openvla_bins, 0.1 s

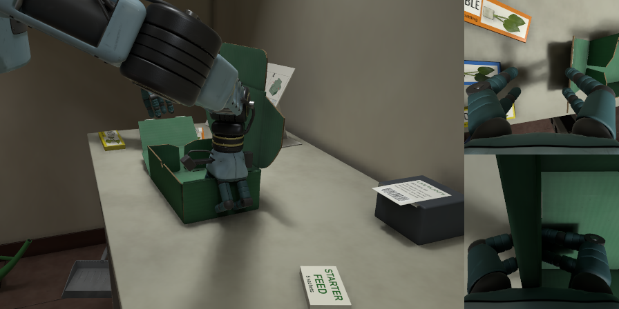R -16 116 839, -5 95 30, -43 -30 85, 3, tips 19 -14 108, 19 5 107, -19 5 107, -19 -14 108. L -197 -119 1165, 28 94 19, 37 8 -93, 69, tips 19 43 129, 19 -43 129, -19 -43 129, -19 43 129. Base. Camera 391, 1 -94 -33

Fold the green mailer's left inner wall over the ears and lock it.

128 128 128 128 128 128 0 128 128 128 128 128 128 128 128 128 128 128 128 131 135 125 128 128 128 158 128 128 128 128 128 128 128 128 128 128 128 128 128 128 128
